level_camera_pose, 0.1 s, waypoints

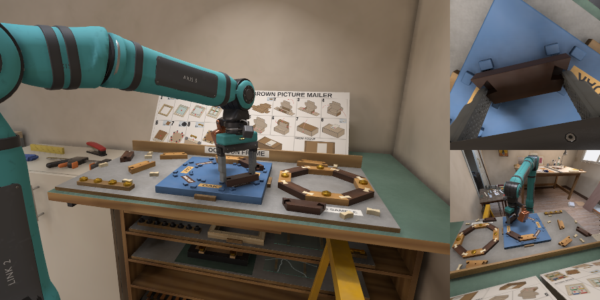R 39 278 755, 4 100 -8, -86 -1 -51, 87. Base. Camera 338, 0 26 96, 100 -1 0
R510570439504600492414499449087 B500500500

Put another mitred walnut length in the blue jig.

R510570438500600498414499449078
